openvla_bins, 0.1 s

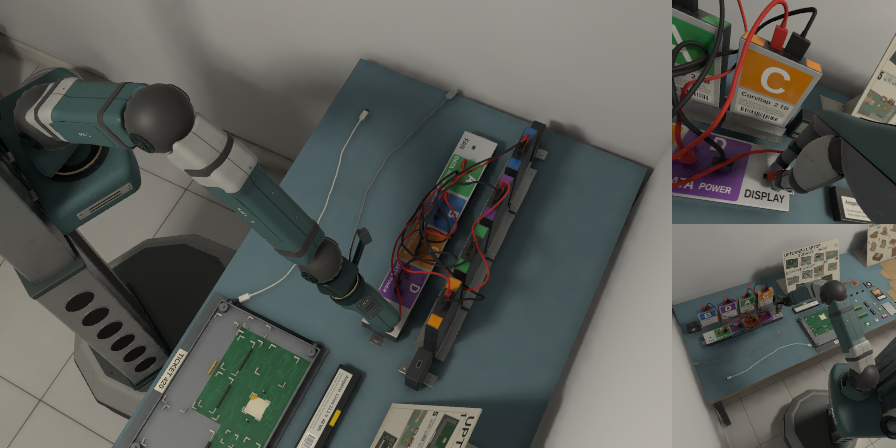R 93 170 1446, 16 20 97, 67 70 -26, 0, tips 7 35 126, 18 47 124, 6 45 63. Base. Camera 1431, -7 -44 -89

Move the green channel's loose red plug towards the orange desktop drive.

128 127 127 128 128 128 0 128 128 128 128 128 128 128 128 128 128 128 128
